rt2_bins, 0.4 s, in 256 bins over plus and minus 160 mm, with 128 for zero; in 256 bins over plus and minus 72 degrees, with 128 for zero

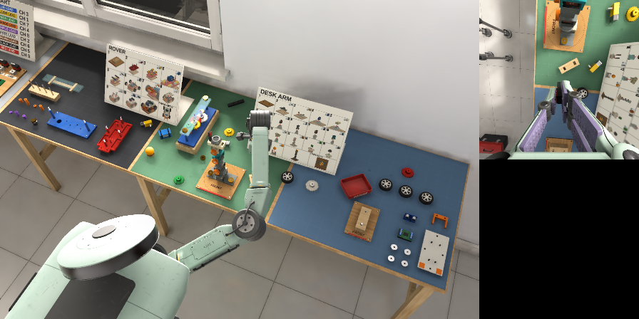R 784 -140 255, 0 4 -100, 99 10 0, 8. Base. Camera -127 -519 1669, 51 26 -82, 41 -91 -3

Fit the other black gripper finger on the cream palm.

0 130 140 159 138 129 85 255 128 128 128
